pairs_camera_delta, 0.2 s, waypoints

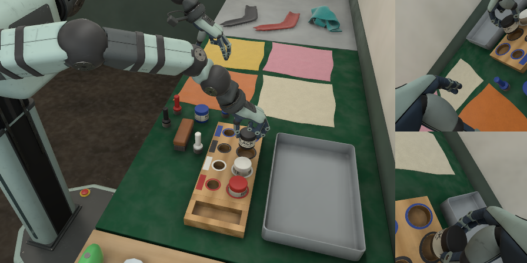R 135 6 881, 0 75 66, 100 -4 5, 38, tips 13 12 105, 20 63 105, 5 63 105, -8 36 47. L 41 -239 1031, 0 75 66, -96 -18 21, 81, tips 13 11 103, 20 -89 104, 5 -89 105, -9 -34 56. Base. Camera 681, -1 -75 -66

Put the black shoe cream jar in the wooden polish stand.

R: position x=+2 y=+12 z=+10 rotation rx=+0.0 ry=+0.4 rz=-0.2 grip=-15 thumb thumb_x=+1 thumb_y=+18 thumb_z=-3 index index_x=-1 index_y=-9 index_z=-1 middle middle_x=+0 middle_y=-9 middle_z=-2 ring ring_x=+0 ring_y=+0 ring_z=+0 | L: position x=+0 y=+0 z=+0 rotation rx=+0.0 ry=+0.1 rz=-0.1 thumb thumb_x=+0 thumb_y=+0 thumb_z=+0 index index_x=+0 index_y=+0 index_z=+0 middle middle_x=+0 middle_y=+0 middle_z=+0 ring ring_x=+0 ring_y=+0 ring_z=+0 | base forward=+0 left=+0 turn_left=+0.0
